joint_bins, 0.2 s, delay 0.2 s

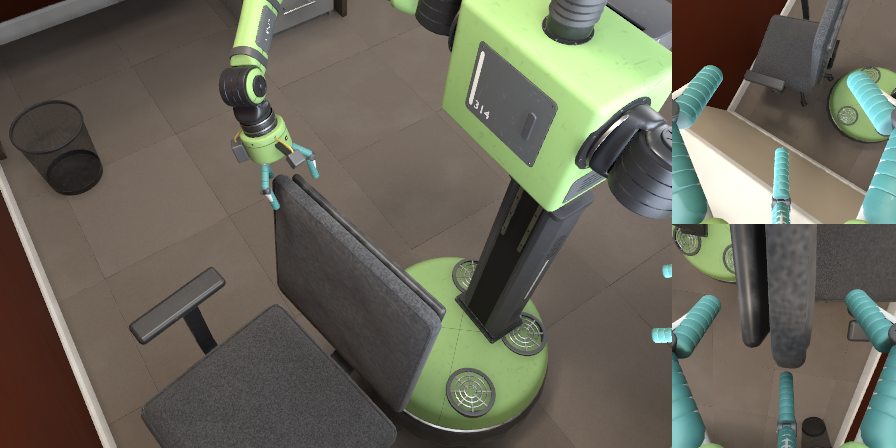R joints 98 68 -120 113 -75 60 -94, 383 -242 951, -11 33 -94, 77 63 13, 102. L joints 102 127 -58 124 -36 90 -25, 236 359 1279, 50 -57 -65, -66 -74 14, 102. Torso joints 809. Camera 662 383 1856, -29 -46 -84, -84 54 -1

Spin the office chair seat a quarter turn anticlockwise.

140 137 139 127 138 151 125 255 128 128 128 128 128 128 128 255 128
